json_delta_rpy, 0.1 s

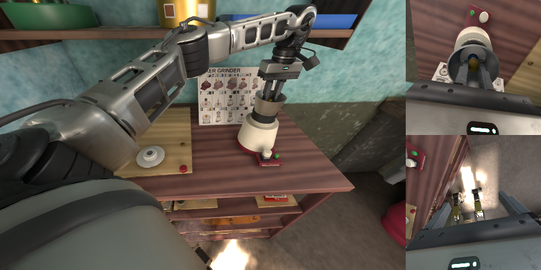R 377 -145 257, 0 0 -100, 0 -100 0, 110. L 586 173 216, 0 0 -100, -76 65 0, 23. Head 42 42. Camera 103 56 435, 56 50 -66, 66 -75 0

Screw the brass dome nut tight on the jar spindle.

{"left": {"position": {"x": 0.1, "y": 0.0, "z": 3.0}, "rotation": {"roll": 0.0, "pitch": 0.0, "yaw": -6.2}, "grip": 0.00}}
